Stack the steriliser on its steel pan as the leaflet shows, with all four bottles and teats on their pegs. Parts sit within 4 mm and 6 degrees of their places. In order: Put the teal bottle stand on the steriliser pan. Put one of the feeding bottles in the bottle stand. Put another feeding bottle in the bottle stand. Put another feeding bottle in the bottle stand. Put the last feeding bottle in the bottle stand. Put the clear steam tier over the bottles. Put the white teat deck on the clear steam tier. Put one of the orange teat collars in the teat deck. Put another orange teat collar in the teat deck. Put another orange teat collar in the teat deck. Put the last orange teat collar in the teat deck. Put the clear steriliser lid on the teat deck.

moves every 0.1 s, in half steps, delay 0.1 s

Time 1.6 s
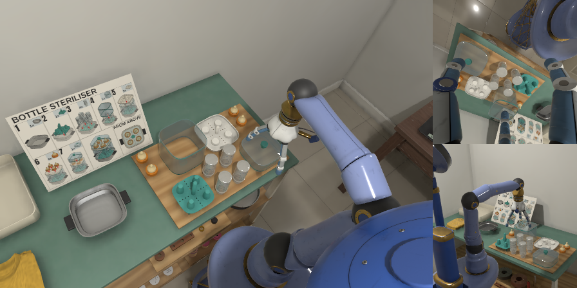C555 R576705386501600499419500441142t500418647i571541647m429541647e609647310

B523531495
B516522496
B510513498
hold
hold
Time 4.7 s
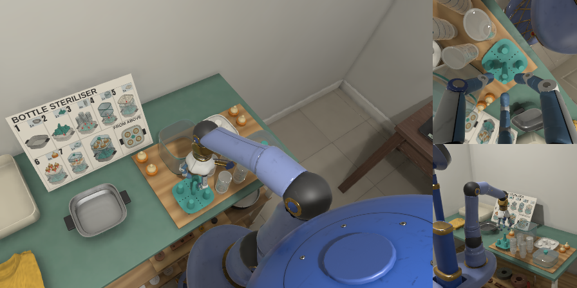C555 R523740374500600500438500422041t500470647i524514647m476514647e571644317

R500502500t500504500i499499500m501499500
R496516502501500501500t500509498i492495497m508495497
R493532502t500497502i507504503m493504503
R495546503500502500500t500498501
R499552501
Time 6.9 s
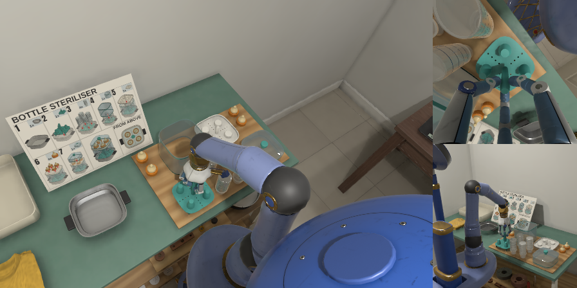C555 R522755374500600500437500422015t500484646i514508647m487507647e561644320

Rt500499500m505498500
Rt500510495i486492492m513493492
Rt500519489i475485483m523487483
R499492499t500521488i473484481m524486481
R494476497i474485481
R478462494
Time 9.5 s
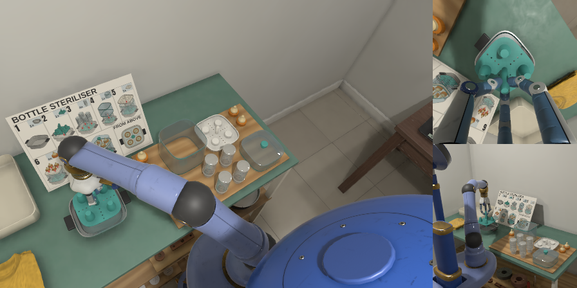C555 R443740354500600500432500427009t500487645i511506646m491505646e515662318

R500502500
hold
hold
R496512502
R493528502497500500500e483514498
R493544502
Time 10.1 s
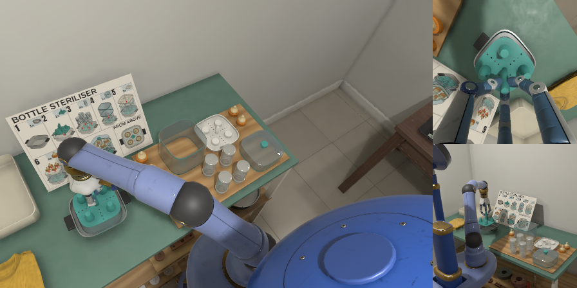C555 R442743354500600500432500427009t500487645i511506646m491505646e514663318

R496552502499502499500
R500546500
R500534500
R501524501
R501516501
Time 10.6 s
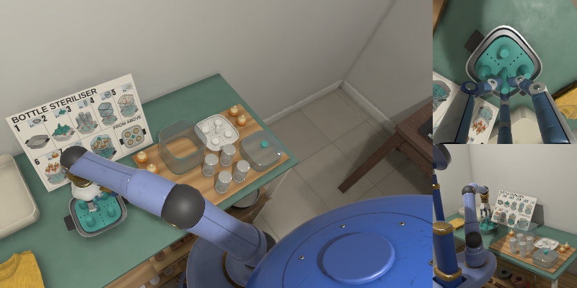C555 R441754354501600499431500428009t500487645i511506646m491505646e510667318

R500512500
R499508499
R500504500
hold
hold
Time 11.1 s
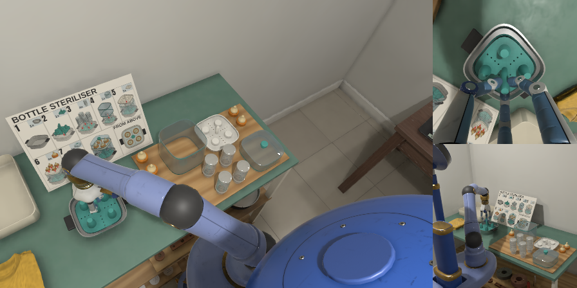C555 R441757354501600499431500428009t500487645i511506646m491505646e509668318

hold
R501500499t500514493i482488488m517490488
Rt500499500i499500500m501500500
Ri501500500m499500500
Rt500499500i501501500m499500500
Rt500499499i501501499m499501499
Rt500498499i502501499m499501499
Rt500491500i508505500m490506500
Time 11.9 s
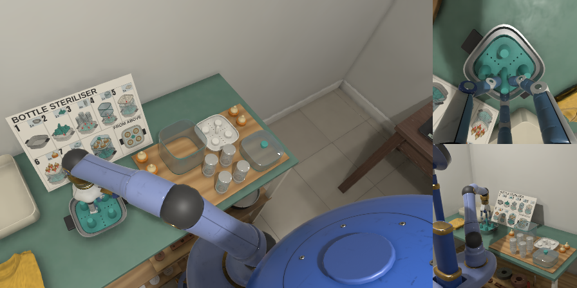C555 R441757354501600499431500428014t500484646i513508647m488506646e509668318

Rt500485501i512507500m485509500
Rt500482501i515509501m483510501
Rt500484501i515508501m485509501
Rt500491500i510506500
hold
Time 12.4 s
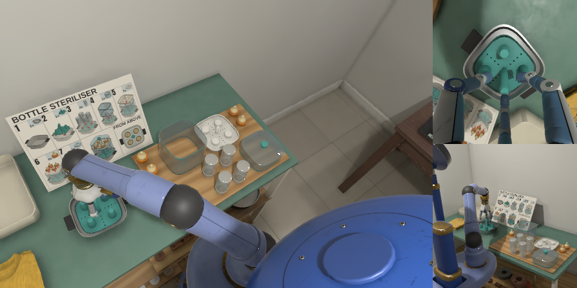C555 R441757354501600499431500428053t500464647i529517647m471517647e509668318

hold
hold
R507496507
R519490517500504500500
R539480532500512500500
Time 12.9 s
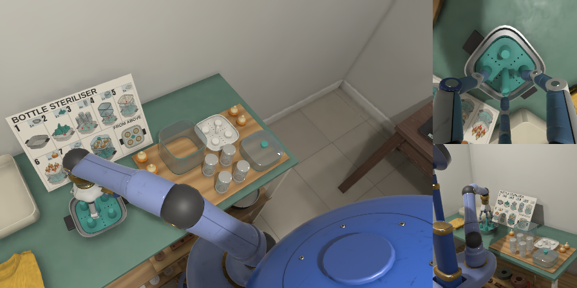C555 R442757354501600499431500428064t500460646i534520646m466520647e509667318

R559470548500522500500
R574466558500528500500
R581464562500534500500
R583464561500538500500e540470506
R583466558501538499500
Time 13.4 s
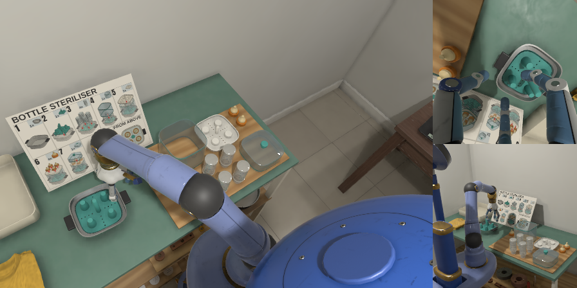C555 R459749368500600499416499446064t500460646i534520646m466520647e519660321

R579472552500538497500
R578476548500538497500
R579478547501538499500
R580480542500538500500
R581484538500538500500
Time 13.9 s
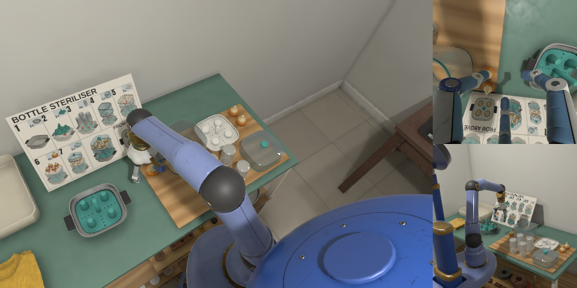C555 R480742382500600499402499478064t500460646i534520646m466520647e530653323

R583486536501538499500
R585488533500538497500e531488498
R585492531500538497500e528490498
R589496529501538499500e534488501
R596498527500538500500e538488502
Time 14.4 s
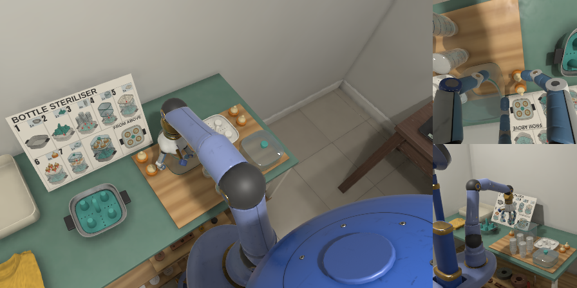C555 R502739391500600500401500513064t500460646i534520646m466520647e539649323

R601500526499536499500
R605500527500536497500
R599502524501532499500
R586508521501526499500
R562514515501518499500
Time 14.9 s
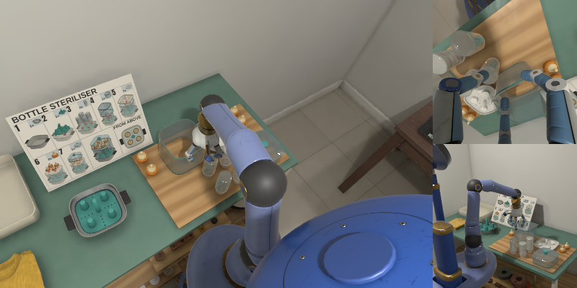C555 R528739397499600500410499543064t500460646i534520646m466520647e550646324

R536520511500510497500
R519518506
R509514502
R503508500
R500504500
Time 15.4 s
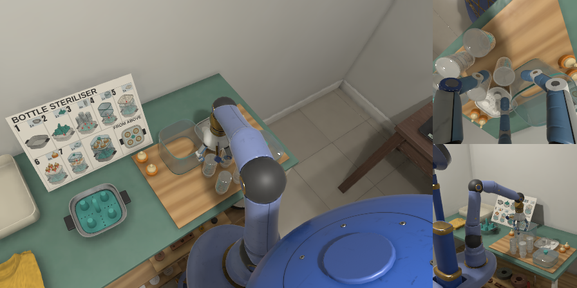C555 R536743399500600500413500549064t500460646i534520646m466520647e550647326

hold
hold
hold
R501512501500502500500
R503526503
R503534503
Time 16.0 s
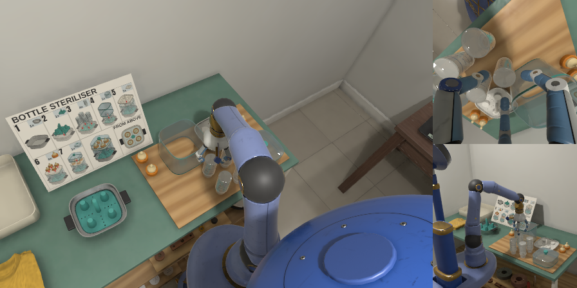C555 R536745400500600500413500550064t500460646i534520646m466520647e549647327

R501534501
R500528500501500501500
R499522501
R500514500
R500508500
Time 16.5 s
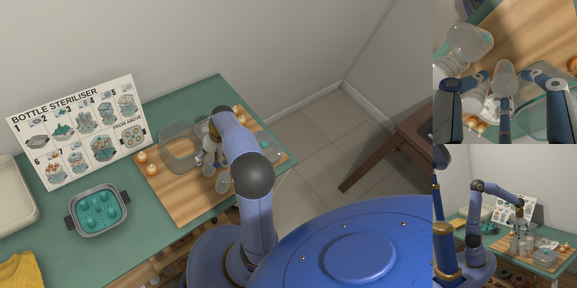C555 R536753400500600500413500550064t500460646i534520646m466520647e545649330

R500504500
hold
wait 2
Rt500505500i495497500m505497500
Rt500511500i491494500m510494500
Rt500508500i493496500m507496500
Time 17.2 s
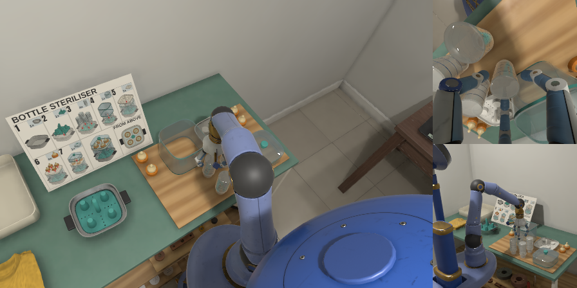C555 R536754400500600500413500550062t500461646i534520647m467519647e544649330

Rt500507498i490494497m511494496
Rt500517494i477487490m523487489
Rt500527487i466481480m533481479
R500490500t500529486i465481478m534480478
R500472500m533480479e508496488
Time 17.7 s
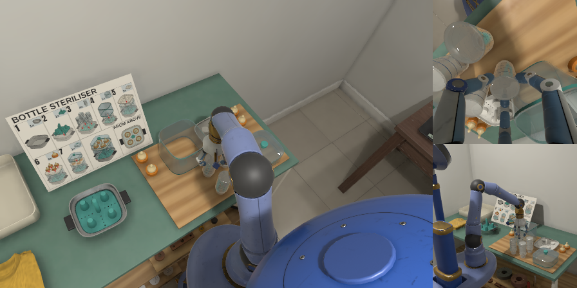C555 R536754400500600500413500550043t500470646i526514646m475514646e544649330

R501448499t500527487
R501424499
R503406500
R501396499
R494402497499502499500
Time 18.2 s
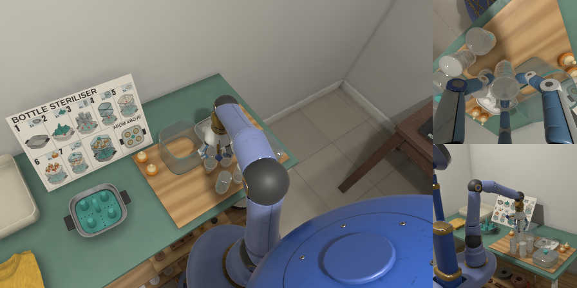C555 R536738400499600501413499550042t500471645i526515645m475514645e553646325

R483414492
R461434484499504499500
R433454473497508500500
R412472467499512501500
R400488462500512500500
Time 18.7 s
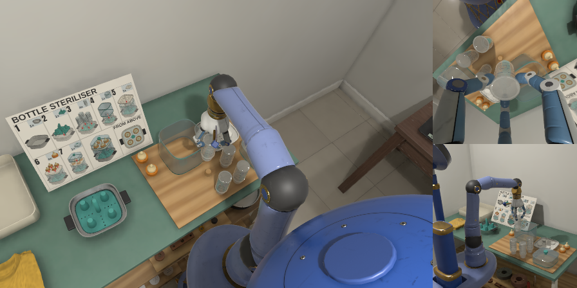C555 R529718397500600500415500553042t500471645i526515645m475514645e560645321

R399496460500514500500
R397500459499514501500e450506493
R397502459499516501500
R397502459499516501500
R399502460499516501500
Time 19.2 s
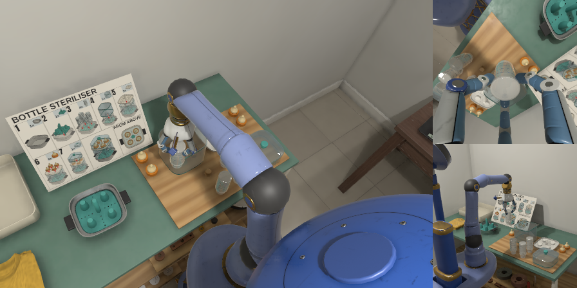C555 R502717386501600500423500564042t500471645i526515645m475514645e549646320

R397502459499516501500
R397502459500518503500
R399502460500518503500
R399502460499516501500
R396502461499516501500
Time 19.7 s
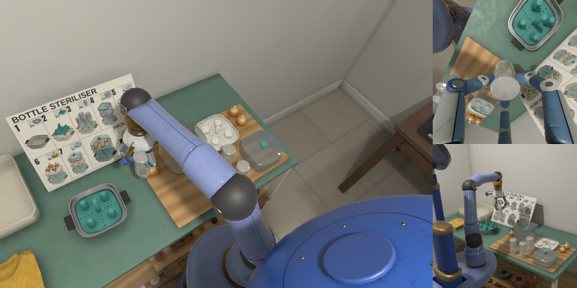C555 R478717376500600500433500574042t500471645i526515645m475514645e533651317

R397502462499516501500e429542493
R400500462500516503500e429548495
R397504459501514501500
R399510460501514501500
R407522466499512501500
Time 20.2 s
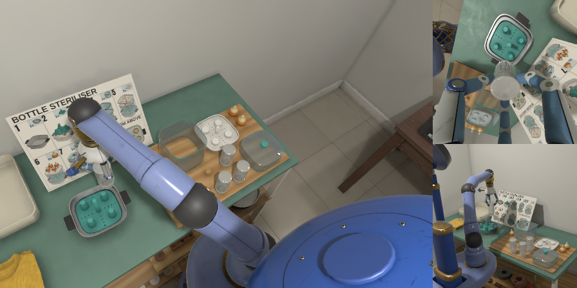C555 R451718365501600500444500583042t500471645i526515645m475514645e514663317

R421538472499510501500
R442552481500508503500
R467558489
R487552496
R496540502
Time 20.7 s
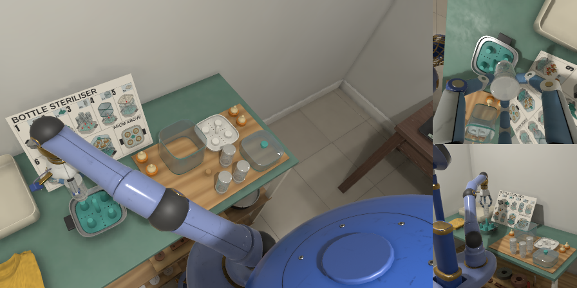C555 R431727357501600500452500588042t500471645i526515645m475514645e502676319

R500526503
R501514501
R500508500
hold
hold
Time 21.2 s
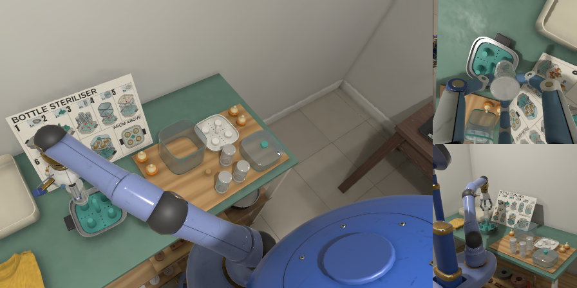C555 R430736357500600500452500588042t500471645i526515645m475514645e501676317

hold
R500518500
R500536500499500501500i466480478m532480480
R500548500
R500548500
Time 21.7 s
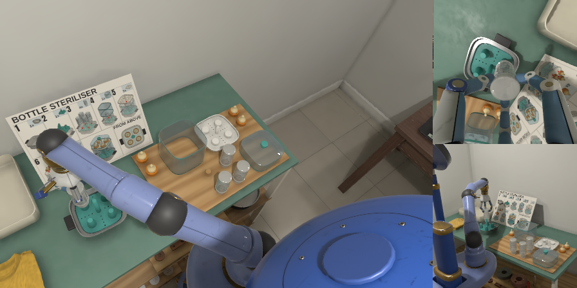C555 R430741357499600500452500588042t500471645i526515645m475514645e501676317

R500540500e492508488
R500526500
R500516500
R500510500
R500506500
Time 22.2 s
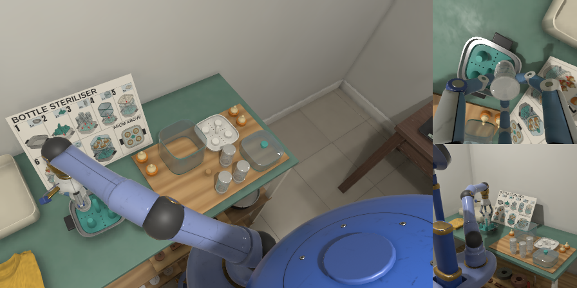C555 R430749357499600500452500588042t500471645i526514645m475514645e500678315

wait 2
Rt500521491i473484486m525484487
Rt500507498i490494497m509494497
Rt500499500i500500501m500500501
Rt500499500i501501500m499500500
Rt500499500m499501500
Rt500499499i501501499m499501499
Rt500494500i505503500m494503500
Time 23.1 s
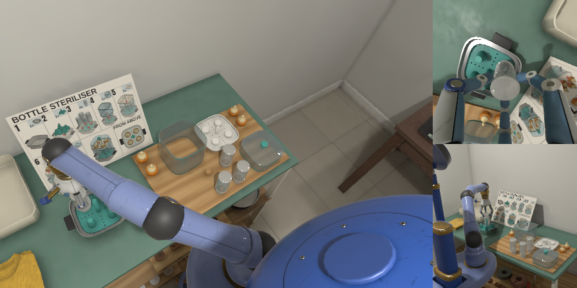C555 R430749357499600500452500588047t500468646i528516646m473515646e500678315

Rt500491500i507504500m492505500
Rt500494501m494504501
Ri503502501
R500496500
R500480500
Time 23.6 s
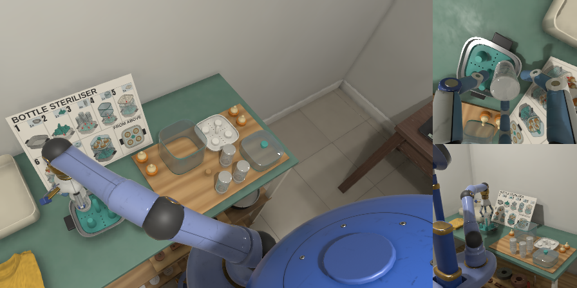C555 R430749357499600500452500588063t500460646i535520646m466520647e499678315

R504462501
R520448505
R539442508500498500500
R569448513500494500500
R593462519501492499500
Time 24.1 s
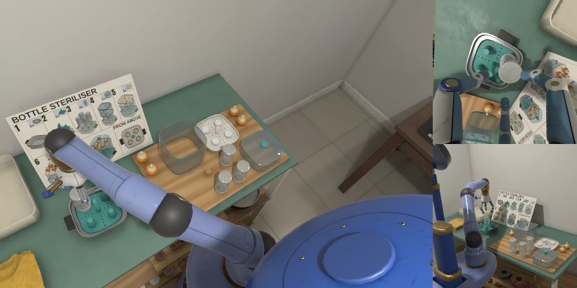C555 R433740358499600500452500588064t500460646i535520647m466520647e504673315

R609474522500492497500
R613482523500492497500e574440489
R613484523499490499500e577446491
R613486523500490497500
R615488525500490497500
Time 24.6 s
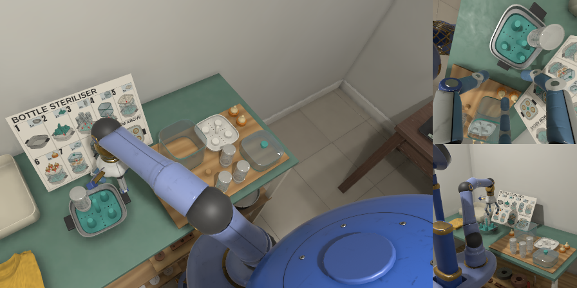C555 R460733363499600500445500584064t500460646i535520647m466520647e523656312

R615492525500490497500
R613496523500490497500
R613500526501488499500
R613502526501488499500
R615506525501490496500
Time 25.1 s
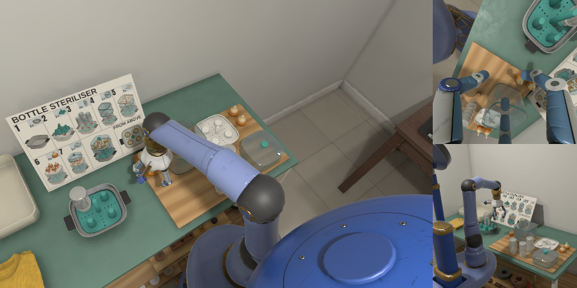C555 R493731370498600500436499577064t500460646i535520647m466520647e547646316

R615510525501490496500
R613514523500490497500
R613516523500490497500e599506519
R612518525501490499500e596510516
R612520525501492499500e587514508
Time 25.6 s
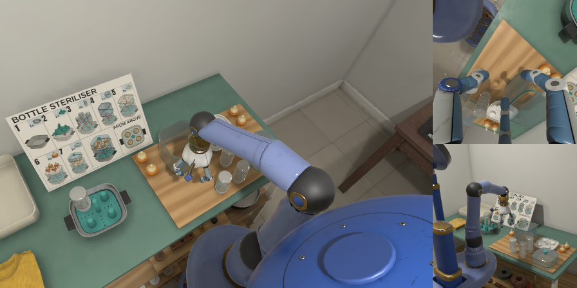C555 R522734377499600500429500571064t500460646i535520647m466520647e574644321

R610520524500494497500e574514499
R595522520501494496500e556514497
R576526517501494496500
R552526511
R529522507
